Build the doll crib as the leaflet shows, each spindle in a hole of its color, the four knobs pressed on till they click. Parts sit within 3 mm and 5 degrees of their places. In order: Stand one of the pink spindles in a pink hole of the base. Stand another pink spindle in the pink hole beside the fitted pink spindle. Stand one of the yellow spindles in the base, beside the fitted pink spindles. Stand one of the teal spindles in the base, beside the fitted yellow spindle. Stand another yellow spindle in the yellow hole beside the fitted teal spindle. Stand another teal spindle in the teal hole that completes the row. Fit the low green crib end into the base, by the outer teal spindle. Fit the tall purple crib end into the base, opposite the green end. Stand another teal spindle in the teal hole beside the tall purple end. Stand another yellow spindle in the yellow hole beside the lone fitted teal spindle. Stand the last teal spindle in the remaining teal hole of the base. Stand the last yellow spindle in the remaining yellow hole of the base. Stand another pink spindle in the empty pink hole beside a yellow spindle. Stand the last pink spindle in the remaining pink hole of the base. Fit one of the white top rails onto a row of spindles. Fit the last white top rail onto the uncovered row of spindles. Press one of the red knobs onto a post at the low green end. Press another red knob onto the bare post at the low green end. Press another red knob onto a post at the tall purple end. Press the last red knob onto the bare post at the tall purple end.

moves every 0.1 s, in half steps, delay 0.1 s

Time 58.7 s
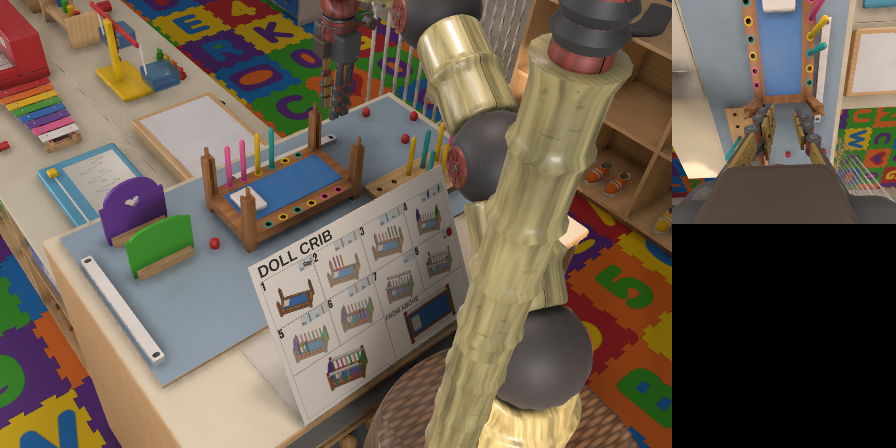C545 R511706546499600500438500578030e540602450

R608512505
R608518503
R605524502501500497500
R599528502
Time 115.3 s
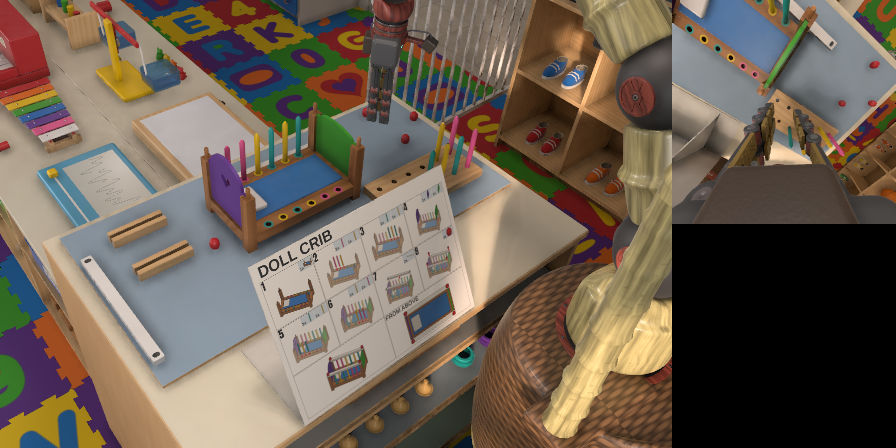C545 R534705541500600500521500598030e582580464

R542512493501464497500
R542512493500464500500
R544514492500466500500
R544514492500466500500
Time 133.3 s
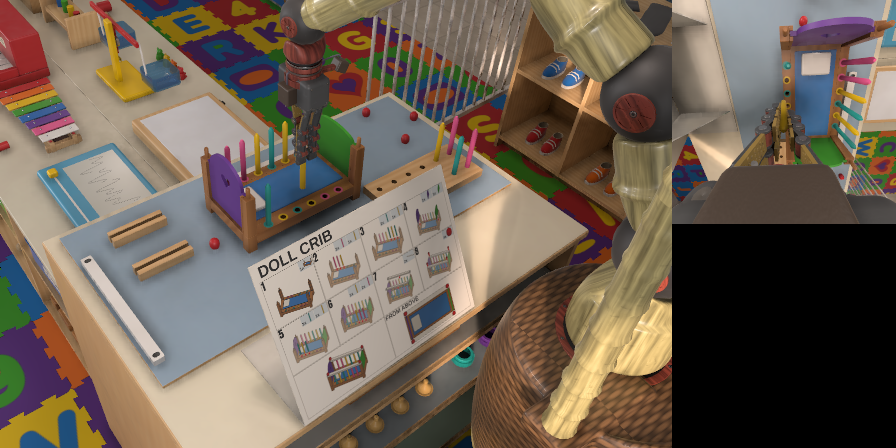C545 R492709507501600500438500578009e563582450

R464542483
R486538490
R499526496
R504512499
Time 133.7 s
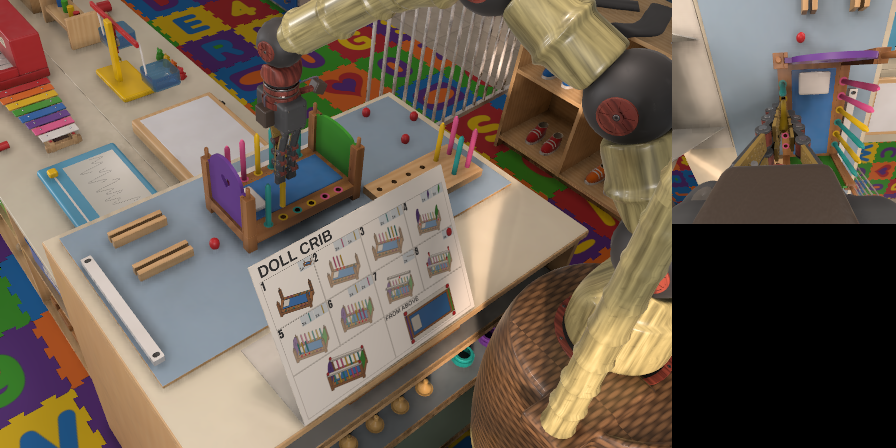C545 R484717503500600500438500578009e555588451

hold
hold
hold
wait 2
R505496502
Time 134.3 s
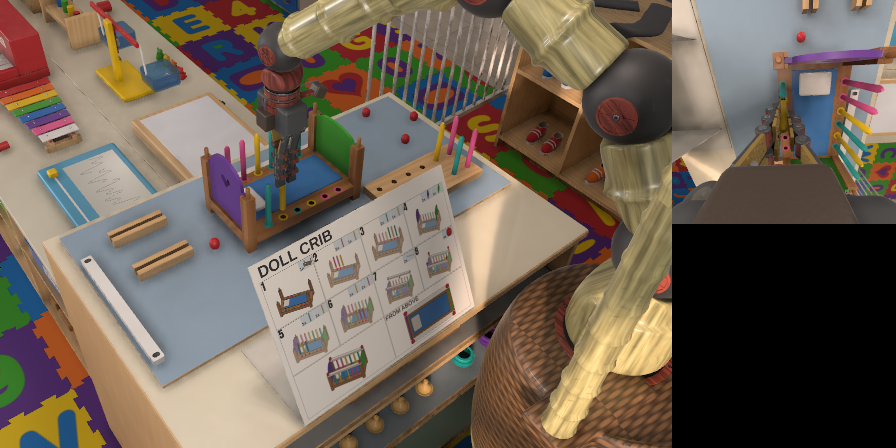C545 R485719503500600500438500578009e555589451

hold
hold
R504496499
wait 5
R504508499
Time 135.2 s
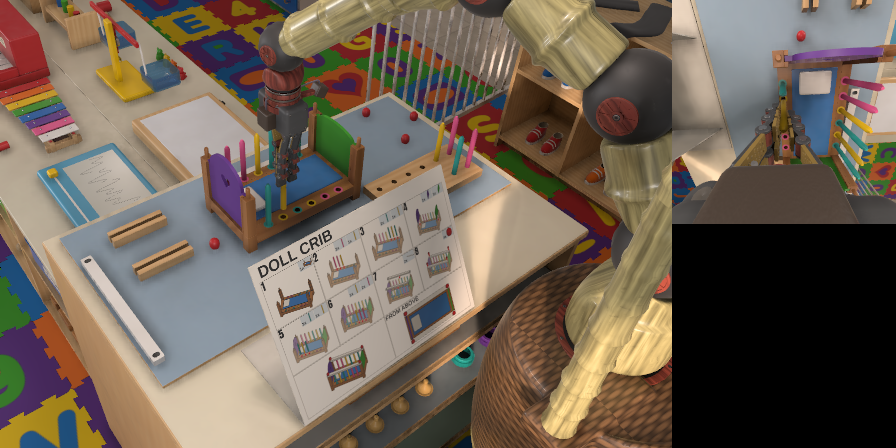C545 R485719504500600500438500578009e555589452

R503520497
R501524497
R502522499
R504522500
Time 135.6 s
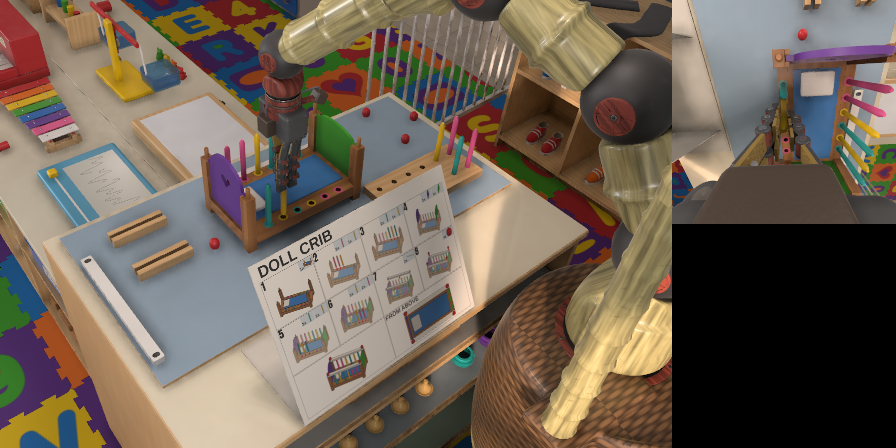C545 R485723503500600500438500578009e554591452

R506524498
R506524498
R506526498
R506526498
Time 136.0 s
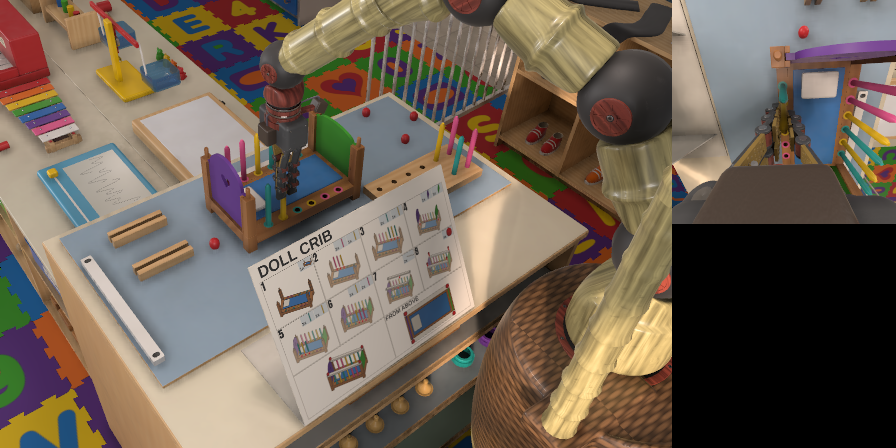C545 R485728503500600500438500578009e552593453

R506522498
R506516498
hold
hold
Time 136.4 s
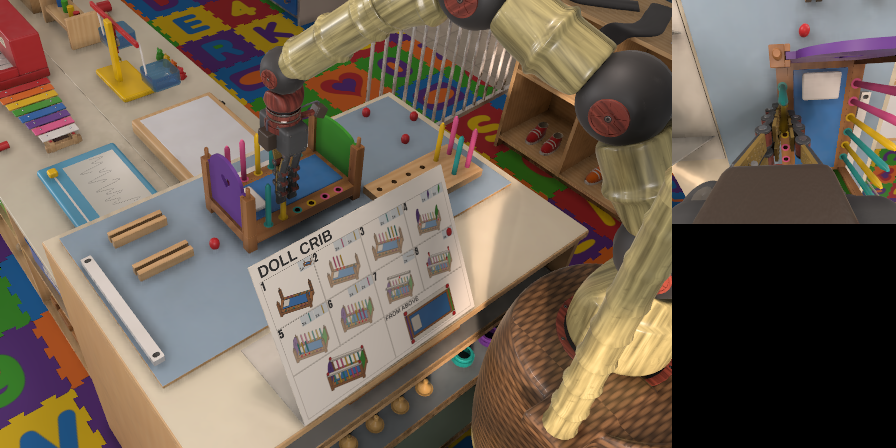C545 R485730503500600500438500578009e551595454

R506512498
R506508498
R504504499
R504502499500500500512
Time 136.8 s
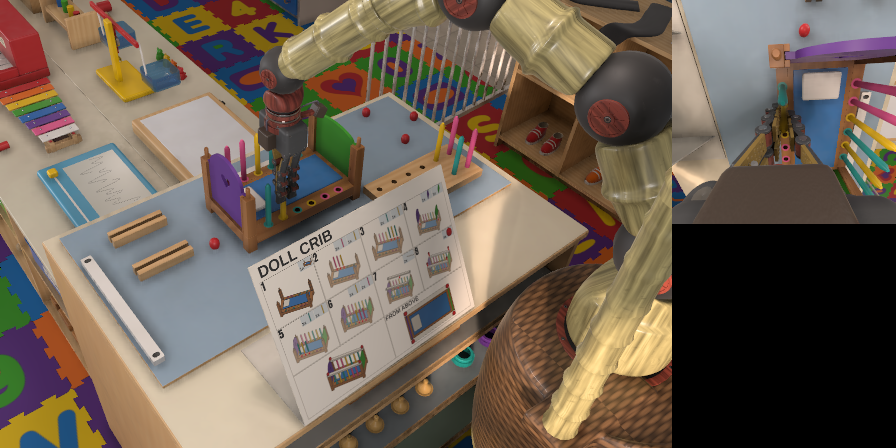C545 R485730504500600500438500578009e551595454

R504500499
hold
hold
R504496499
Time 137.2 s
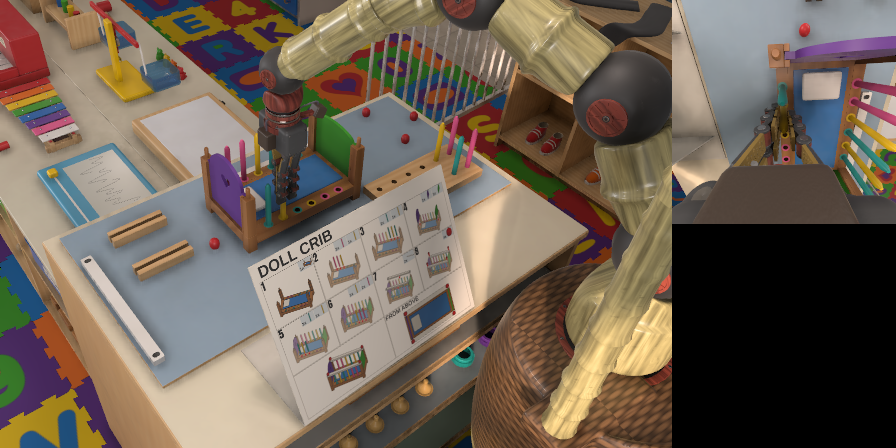C545 R485731504500600500438500578013e551595454

hold
R504492499
R504486499
R504474499
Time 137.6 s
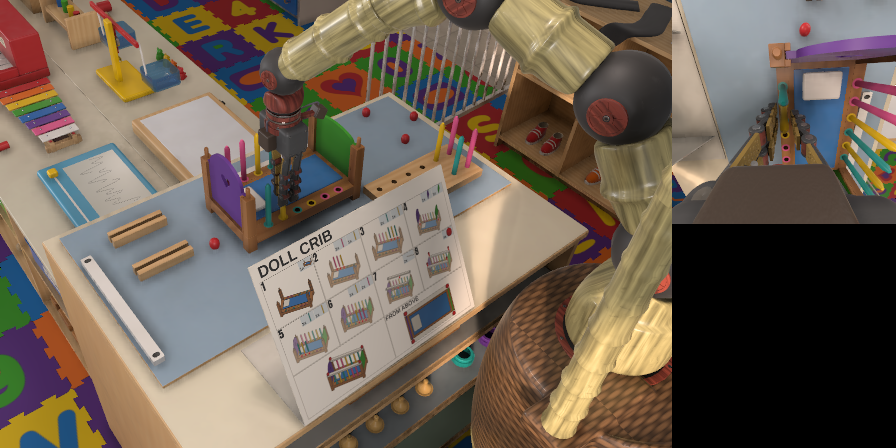C545 R485730503500600500438500578021e552595454

R507458502
R517444506
R541442519
R565446531500500500509
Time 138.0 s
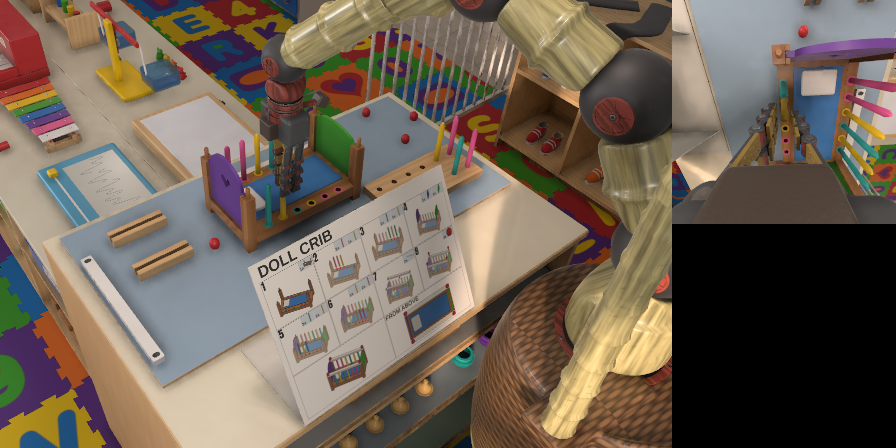C545 R487723504500600500438500578021e555590452

R583454540
R590462541
R592468543
R595474544
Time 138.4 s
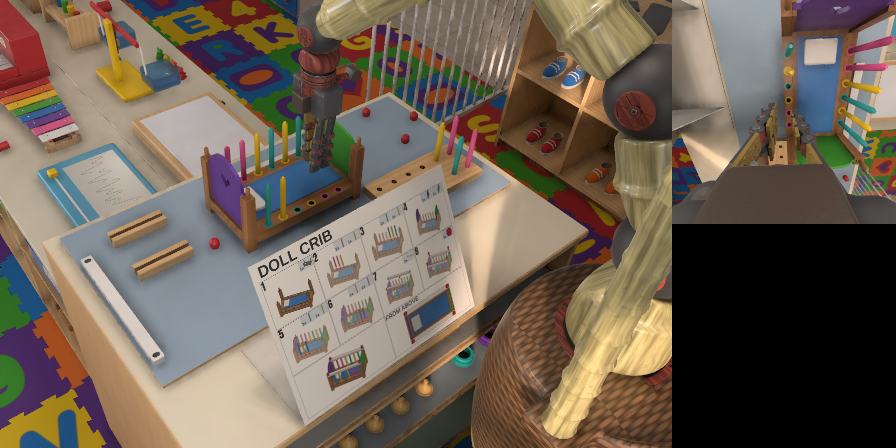C545 R503713512499600500438500578021e566582453

R596476546
R596480546
R596484546
R598486545
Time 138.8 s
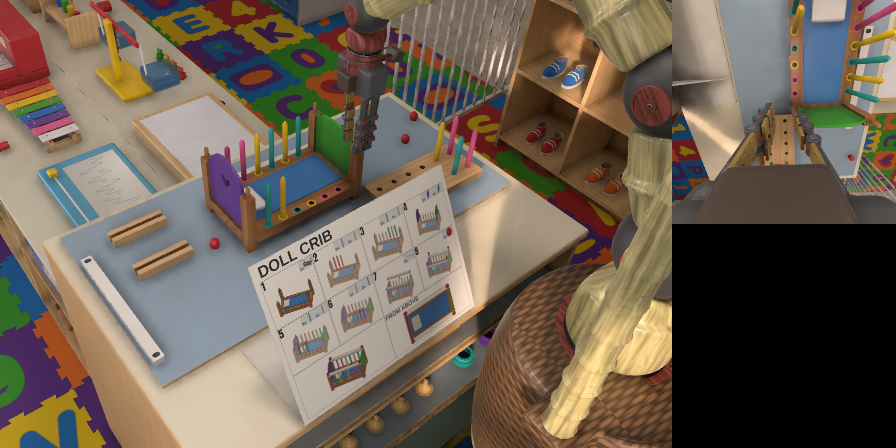C545 R523708522499600500438500578030e577577455

R598490545
R598492547
R596496548
R596502546
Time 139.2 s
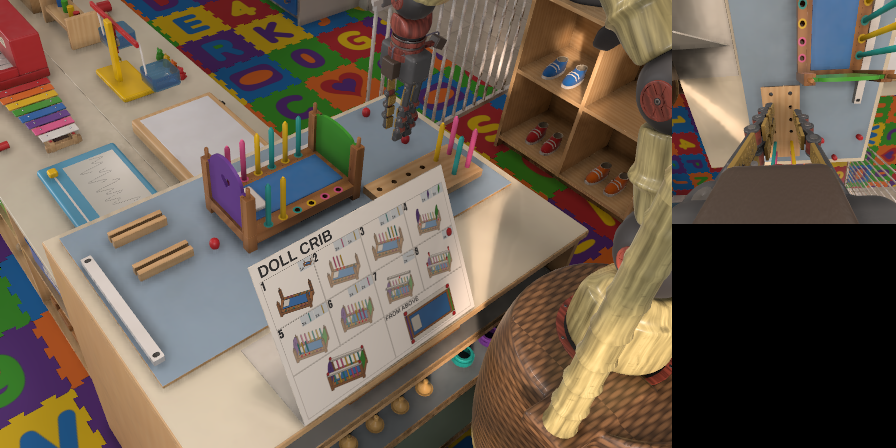C545 R543707532499600500438500578030e587575459

R598508545
R596514546
R593524544
R588534542
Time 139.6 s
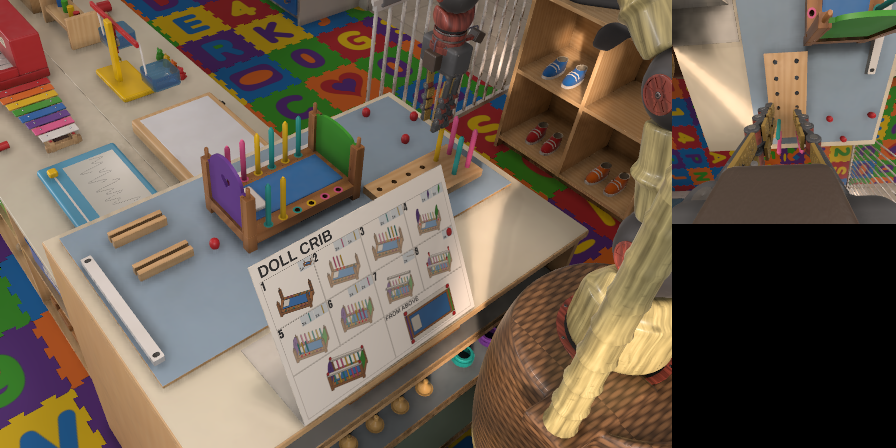C545 R564709542499600499438500578030e595576464

R575550536
R559562527
R533566515
R512564504
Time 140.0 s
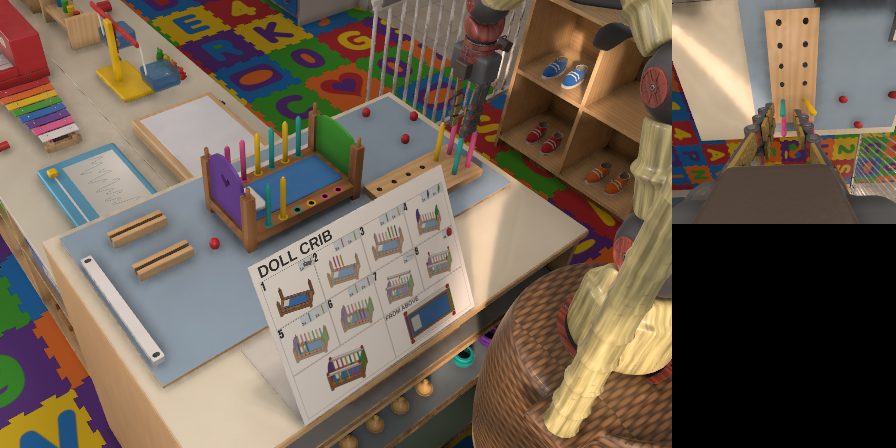C545 R580719551499600499438500578030e601583473

R501560497
R499550496
R499536498
R499520498502500499500
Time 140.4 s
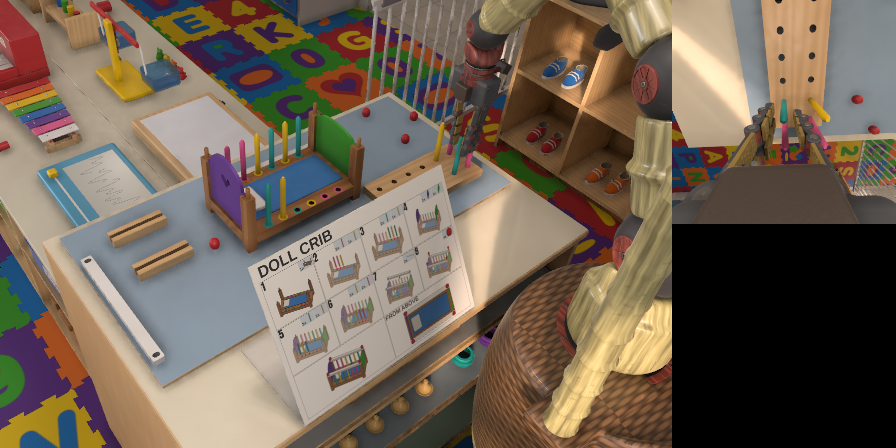C545 R582733552500600499437500578030e601590479

R499506498
hold
hold
hold
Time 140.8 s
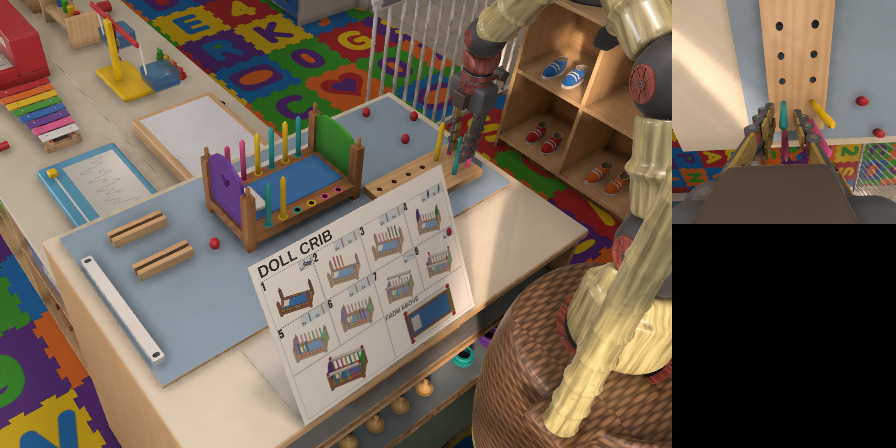C545 R582736552500600500437500578030e600591480

hold
R499496496
R496496495
hold
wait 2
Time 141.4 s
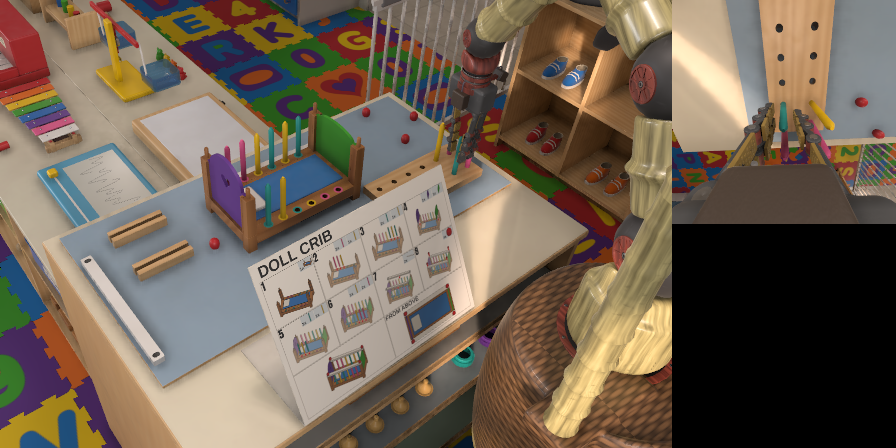C545 R582736551500600500437500578030e600591480

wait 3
R501498497500500500494
R499498498
hold
hold
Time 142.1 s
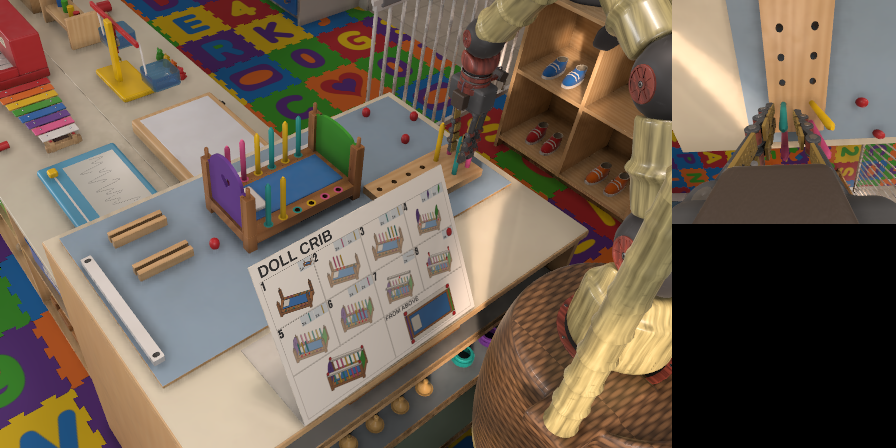C545 R582736552500600500437500578027e600591480

hold
hold
R500496496500500500476
hold
R499496498
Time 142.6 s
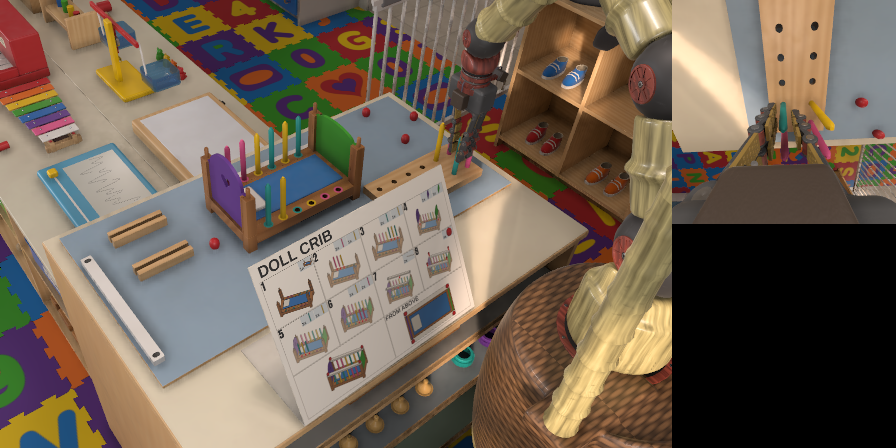C545 R582736551500600500437500578021e600591480

hold
hold
hold
R501490497
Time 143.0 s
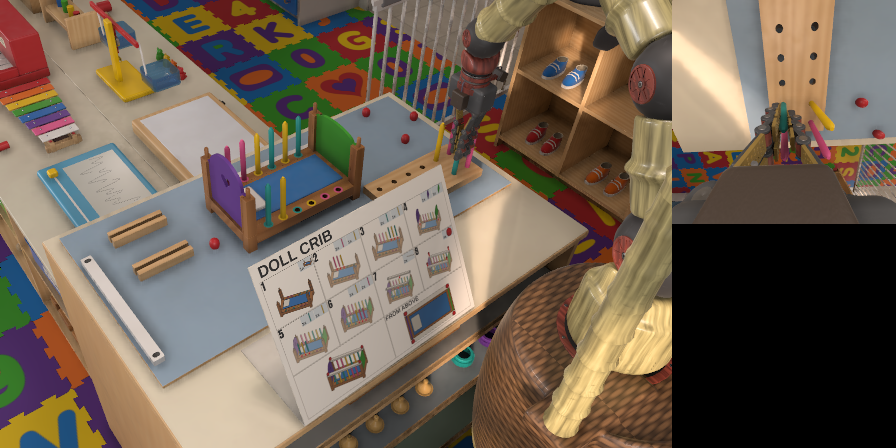C545 R582736551500600500437500578009e600591480

R501480497
R499466498
R499452496
R486442490
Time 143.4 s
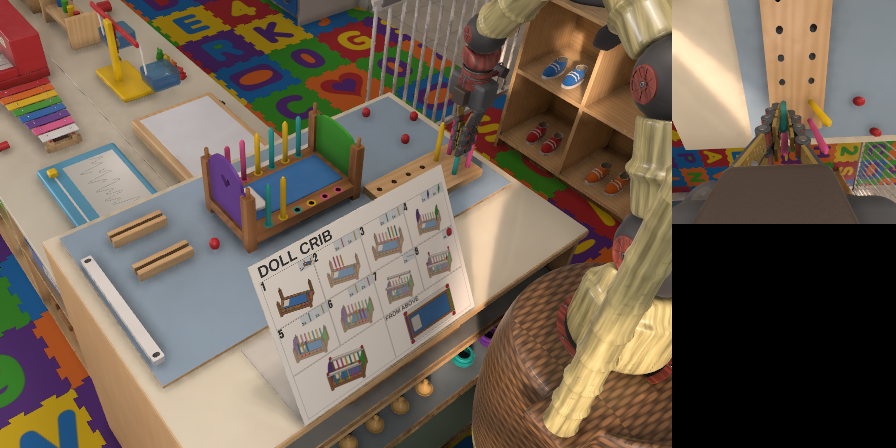C545 R582733551500600500438500578009e600589479

R465436481
R444440470
R422450463500500500500
R411460456
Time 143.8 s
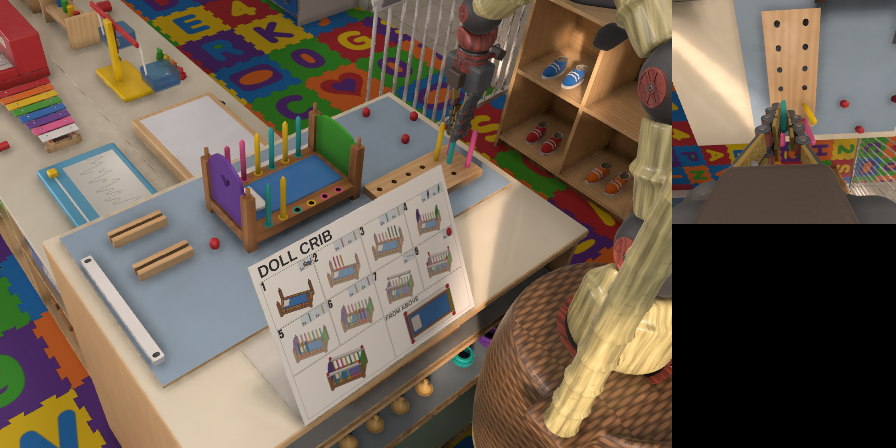C545 R575720548500600500437500578009e598582471

R406468454
R406472454
R406476454
R406478454
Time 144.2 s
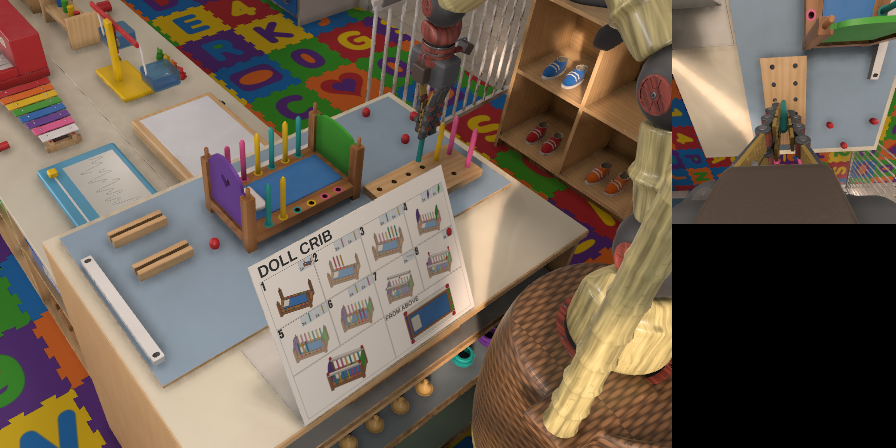C545 R555713539501600501438500578009e590578464

R406480454
R406484454
R406486454
R407488456
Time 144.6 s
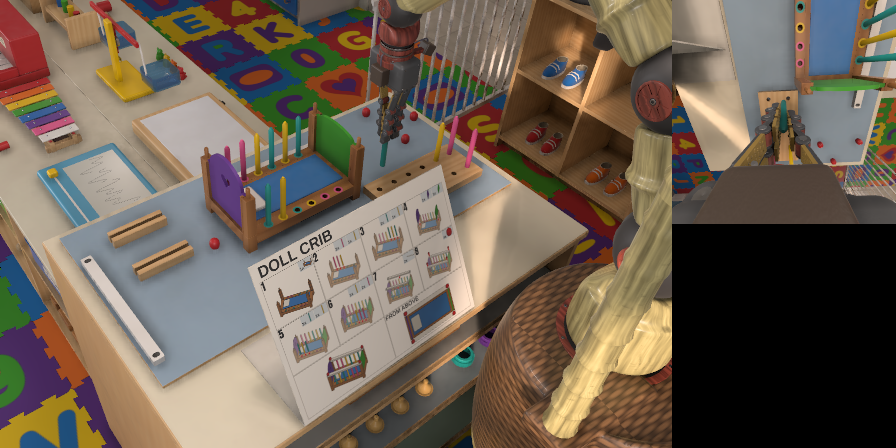C545 R534710529501600500438500578009e581578458

R407490456
R406494454
R406498454
R411508456
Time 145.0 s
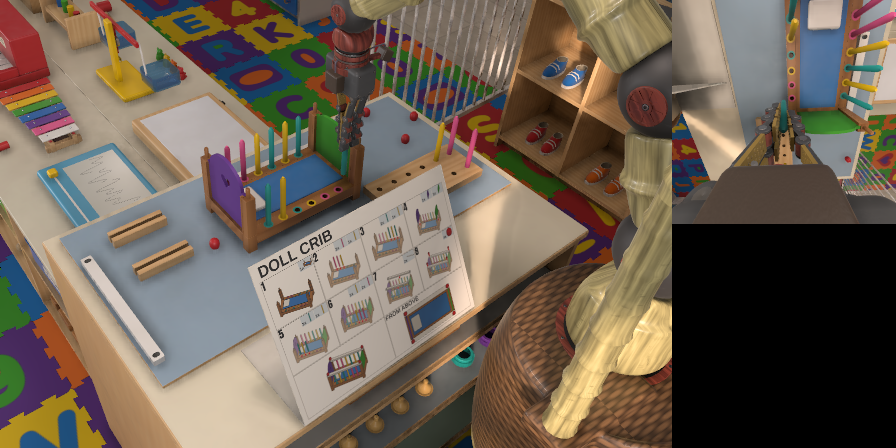C545 R513708519501600501438500578009e572580454

R417516460
R435526469
R461536480
R483536489
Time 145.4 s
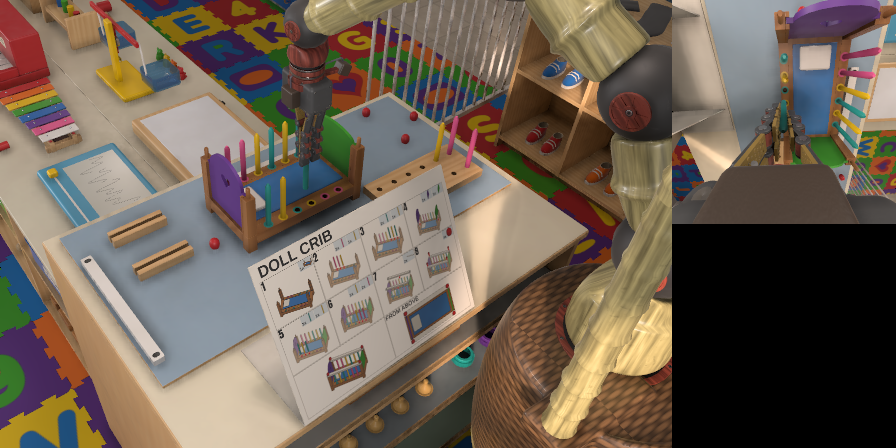C545 R494712510501600500438500578009e561585453

R497526497
R504512499
hold
hold
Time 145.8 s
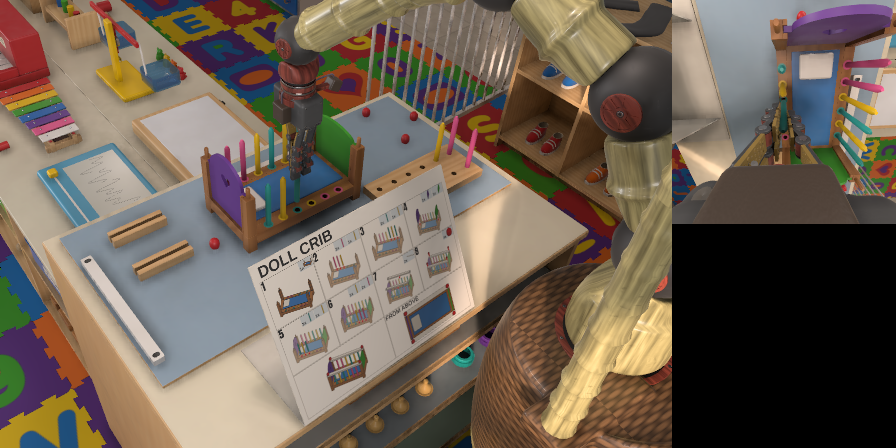C545 R492719509500600500438500578009e558588454

hold
hold
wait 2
R505496502
hold
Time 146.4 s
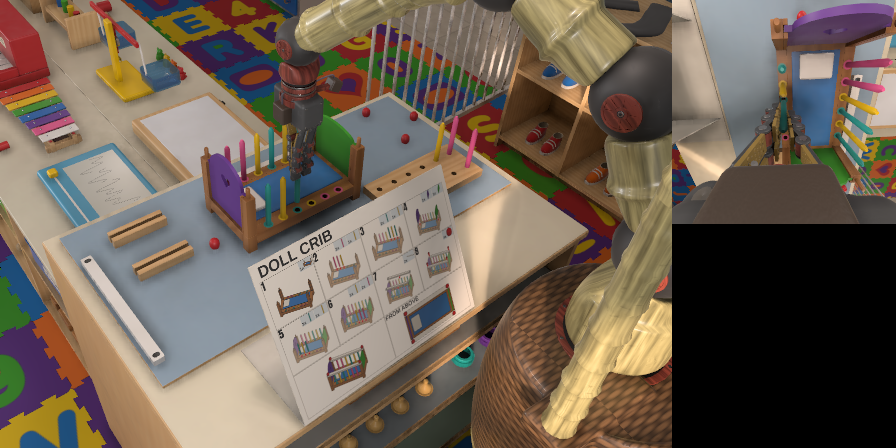C545 R492719509500600500438500578009e558588454

R504496500
hold
hold
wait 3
R504508499
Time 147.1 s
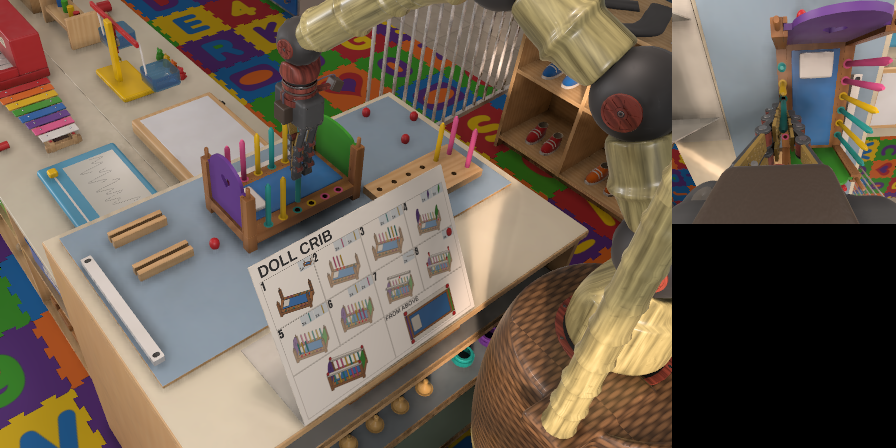C545 R492719509500600500438500578009e559588454

R504518499
R504524499
R502524499
R504524499
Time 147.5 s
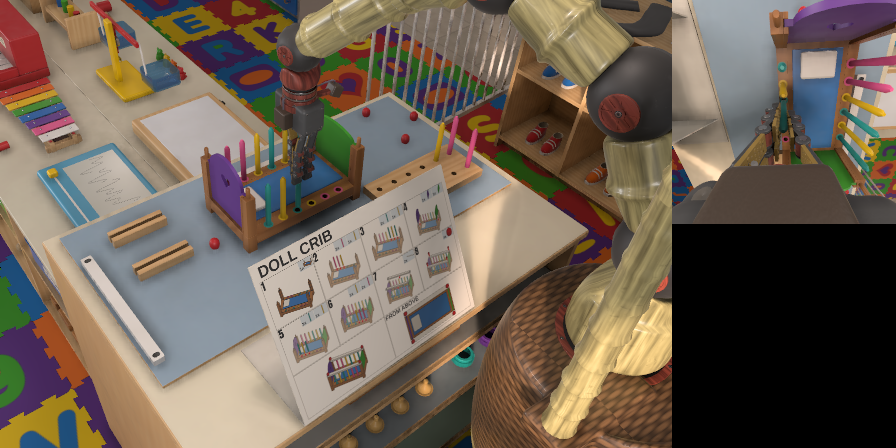C545 R492723509500600500438500578009e558590455

R504524499
R504524499
R506528498
R506530498
